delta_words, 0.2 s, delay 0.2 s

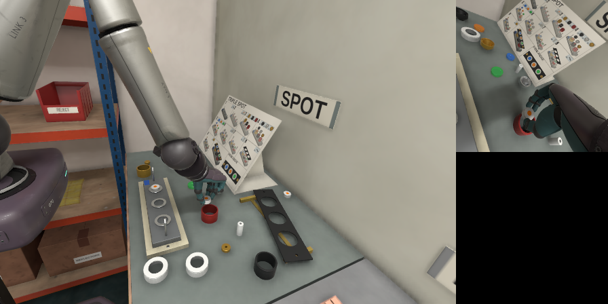R -36 404 521, 2 100 3, 54 -4 84, 20, tips 15 29 124, 24 64 125, 7 64 125, -10 42 56, -22 42 51. Base. Camera 472, 3 43 90, 100 -7 0

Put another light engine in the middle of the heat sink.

R left 107 down 2 away 3 cw 2 close 15t502514496i499493498m500494498r500500501l501499501 B500500500
